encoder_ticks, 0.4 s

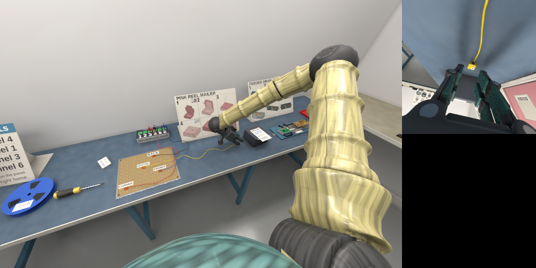R joints 124 49 22 113 72 84 -26, 633 -536 48, -5 -70 -71, 100 -8 1, 34. Torso joints 673. Base. Head -25 41. Camera 126 -37 680, 68 -32 -66, -43 -90 0
3464,2601,2303,3332,2872,3006,1748,34,673,0,0,2048,1758,2515

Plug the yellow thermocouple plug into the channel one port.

3453,2608,2296,3318,2863,2994,1747,34,673,0,0,2048,1758,2515
